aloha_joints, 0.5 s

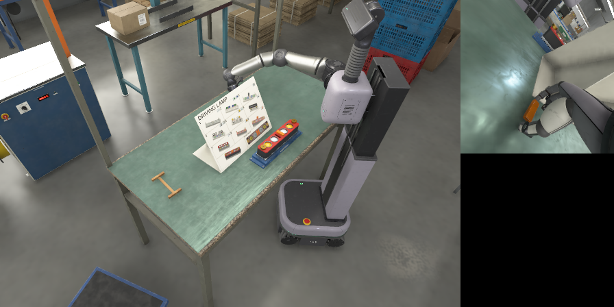R joints 93 33 46 46 -26 -86 -131, 518 -232 815, 0 0 -100, -59 81 0, 33, tips 12 8 104, 13 70 105, 5 37 63, -8 34 56. Torso joints 746. Base. Camera 519 1135 1915, 2 -68 -74, -100 -5 1
[1.619, 0.578, 0.809, 0.802, -0.448, -1.495, -2.283, 0.41, 0.012, 0.008, 0.104, 0.013, 0.070, 0.105, 0.005, 0.037, 0.063, -0.008, 0.034, 0.056, 0.746, 0.000, 0.000, 0.000]

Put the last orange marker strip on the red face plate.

[1.620, 0.578, 0.809, 0.803, -0.448, -1.495, -2.282, 0.11, 0.014, 0.027, 0.102, 0.014, 0.052, 0.103, 0.005, 0.037, 0.061, -0.008, 0.034, 0.054, 0.746, 0.000, 0.000, 0.000]
